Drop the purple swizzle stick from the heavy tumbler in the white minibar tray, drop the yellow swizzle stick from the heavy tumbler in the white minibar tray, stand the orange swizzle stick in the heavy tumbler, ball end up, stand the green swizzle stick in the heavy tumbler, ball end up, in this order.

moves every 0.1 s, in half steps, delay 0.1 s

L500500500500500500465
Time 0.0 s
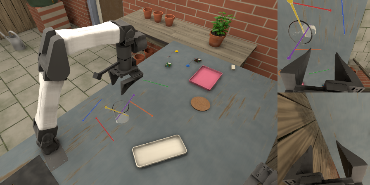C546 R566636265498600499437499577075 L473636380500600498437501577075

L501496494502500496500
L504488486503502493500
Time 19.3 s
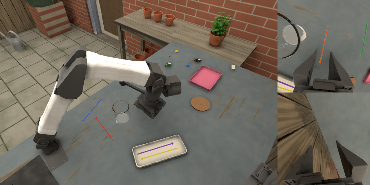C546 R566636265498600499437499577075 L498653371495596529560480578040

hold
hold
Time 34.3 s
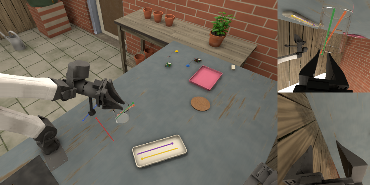C546 R566636265498600499437499577075 L480633355596521483518498598024

L495488502
L489470506503500499500
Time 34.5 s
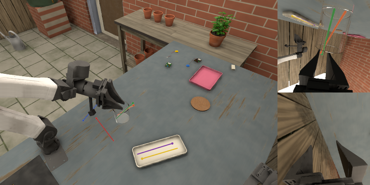C546 R566636265498600499437499577075 L480633355596521483518498598024

L479446508
L472430510503500499540
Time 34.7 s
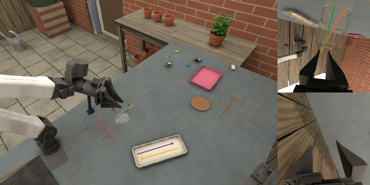C546 R567636265498600499437499577075 L478629356596521483518497598024

L469414511503500499540
L471408511502500501540
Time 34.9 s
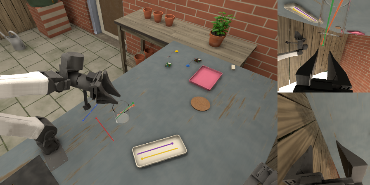C546 R566636265498600499437499577075 L475621358596522483518497598056

L475414507500500500519
L484432502
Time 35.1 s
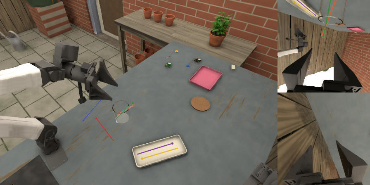C546 R566636265498600499437499577075 L473614359596522484518496598074

L489458500
L496478500
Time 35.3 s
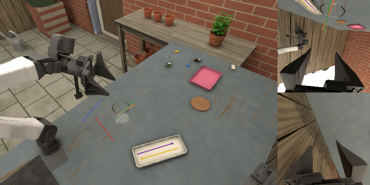C546 R566636265498600499437499577075 L471608359596522483518497598075

L498490499
hold
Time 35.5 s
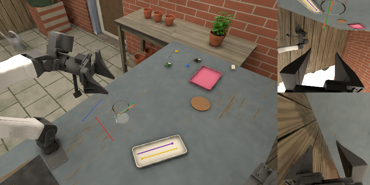C546 R567636265498600499437499577075 L471608359596522483518498598075

hold
hold
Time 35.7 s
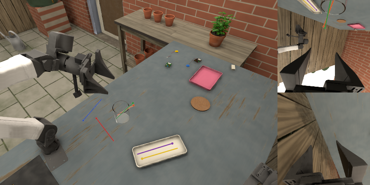C546 R566636265498600499437499577075 L471608359596522483518497598075

hold
hold
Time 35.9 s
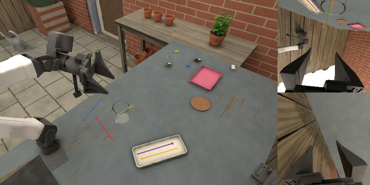C546 R566636265498600499437499577075 L471608359596522483518497598075

hold
hold
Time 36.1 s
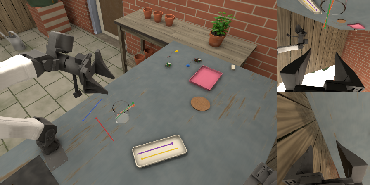C546 R566636265498600499437499577075 L471608359596522483518497598075

hold
hold
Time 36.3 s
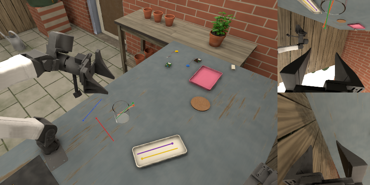C546 R566636265498600499437499577075 L471608359596522483518497598075

done
